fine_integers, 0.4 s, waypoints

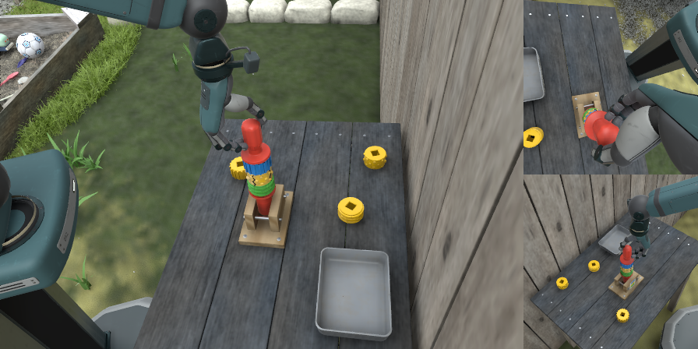R 529 21 1043, 58 15 -80, -77 -20 -60, 42, tips 15 18 124, 21 75 125, 4 76 125. Camera 481 -560 1533, 7 69 -72, 97 -22 -12
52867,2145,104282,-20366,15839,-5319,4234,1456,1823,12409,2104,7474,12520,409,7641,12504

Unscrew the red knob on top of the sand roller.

52818,2121,104246,-20431,15782,-5289,2367,1755,5176,11411,1996,5297,11938,399,6412,12158
